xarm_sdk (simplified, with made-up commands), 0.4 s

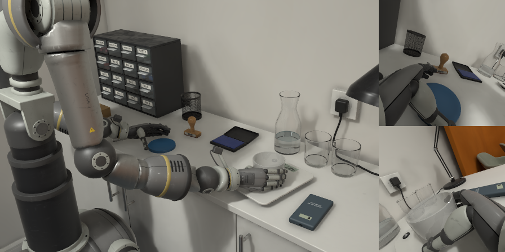R 498 -437 44, 93 14 -34, 20 -97 16, 81, tips 13 -7 104, 16 94 101, 3 89 106, -11 85 103, -23 84 88. L 455 -19 30, 22 -87 -44, -97 -20 -9, 81, tips 13 27 93, 17 -105 94, 3 -106 94, -11 -106 92, -25 -104 71. Camera -360 -1010 658, 63 65 -41, 70 -71 -5
right.set_servo_cartesian([498.0, -437.1, 43.9, 155.1, -67.9, 35.0])
right.set_gripper_position(850)
right.move_thumb(13.0, -7.3, 104.1)
right.move_index(16.2, 94.1, 100.7)
right.move_middle(3.0, 88.7, 105.5)
right.move_ring(-10.8, 84.9, 102.6)
right.move_little(-22.6, 83.9, 87.9)
left.set_servo_cartesian([454.7, -18.8, 30.4, -167.9, -63.2, -89.0])
left.set_gripper_position(850)
left.move_thumb(12.5, 26.8, 93.3)
left.move_index(17.3, -104.7, 93.8)
left.move_middle(3.3, -106.3, 94.0)
left.move_ring(-10.6, -105.9, 91.9)
left.move_little(-25.4, -103.8, 71.3)

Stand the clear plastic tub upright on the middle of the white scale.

right.set_servo_cartesian([494.8, -437.9, 45.1, 155.2, -67.9, 34.9])
right.move_thumb(13.0, -11.7, 102.5)
right.move_index(16.7, 100.0, 96.8)
right.move_middle(3.0, 94.1, 102.5)
right.move_ring(-10.8, 90.9, 101.1)
right.move_little(-22.6, 88.5, 84.9)
left.set_servo_cartesian([453.8, -9.7, 32.6, -168.0, -63.2, -89.0])
left.move_thumb(12.2, 27.2, 93.0)
left.move_index(17.3, -104.9, 93.8)
left.move_middle(3.2, -106.2, 94.1)
left.move_ring(-10.5, -105.6, 92.3)
left.move_little(-24.9, -102.4, 73.4)
